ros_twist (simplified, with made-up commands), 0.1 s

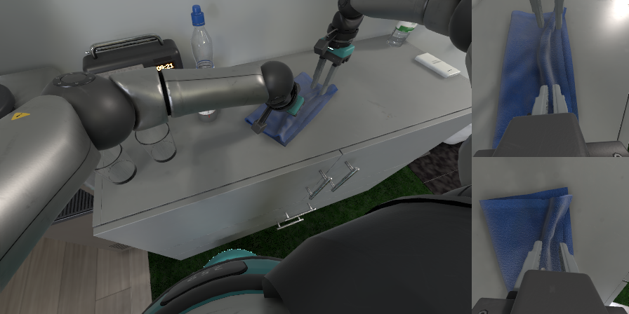R 469 -440 910, -2 -1 -100, -96 -28 2, 27. L 399 -304 914, 33 -55 -77, -86 -51 -1, 7. Camera 75 -23 1298, 51 -18 -84, -33 -94 0

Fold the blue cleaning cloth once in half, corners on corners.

right_twist: {linear: {x: 0.004, y: -0.001, z: -0.002}, angular: {x: 0.01, y: 0.00, z: 0.12}}
right_gripper: {position: 0.043}
left_twist: {linear: {x: 0.000, y: -0.001, z: 0.000}, angular: {x: 0.00, y: 0.00, z: 0.00}}
left_gripper: {position: 0.043}
